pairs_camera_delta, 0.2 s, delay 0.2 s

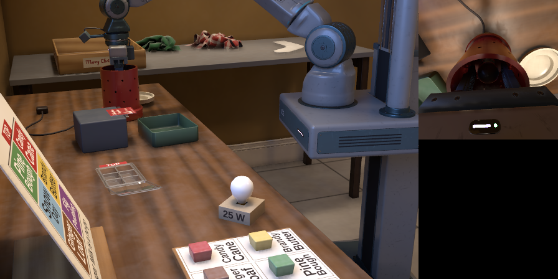R -253 -150 1505, 2 95 32, -19 -31 93, 50. Camera 421, -2 -95 -32

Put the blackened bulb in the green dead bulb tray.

position x=+0 y=+1 z=+0 rotation rx=+0.4 ry=+37.0 rz=+12.0
